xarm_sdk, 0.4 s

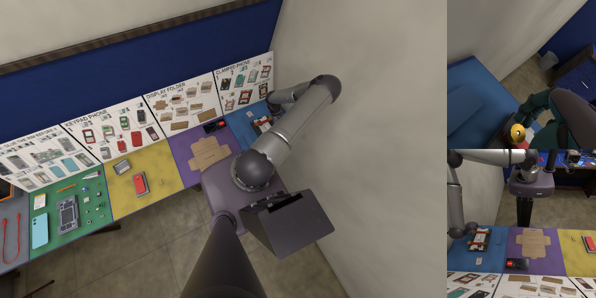R 299 -388 54, -3 0 -100, -96 -27 3, 39, tips 16 19 124, 24 73 125, 6 73 125, -10 40 62, -22 40 56. Base. Camera -6 129 932, 33 -14 -93, -39 -92 0
arm.set_servo_cartesian([299.3, -387.8, 54.4, 178.1, 0.5, -74.5])
arm.set_gripper_position(342)
arm.move_thumb(15.8, 19.5, 124.2)
arm.move_index(23.7, 73.1, 125.0)
arm.move_middle(6.4, 73.1, 124.8)
arm.move_ring(-10.0, 40.3, 62.1)
arm.move_little(-21.7, 39.7, 56.2)
base.move(0.0, 0.0, 0.0)

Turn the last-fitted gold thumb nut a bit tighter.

arm.set_servo_cartesian([298.4, -384.6, 54.6, 178.4, 0.4, -17.6])
arm.set_gripper_position(344)
arm.move_thumb(15.8, 19.6, 124.2)
arm.move_index(23.7, 74.1, 125.0)
arm.move_middle(6.4, 74.1, 124.8)
arm.move_ring(-9.9, 40.2, 65.0)
arm.move_little(-21.8, 40.2, 57.8)
base.move(0.0, -0.1, 0.0)
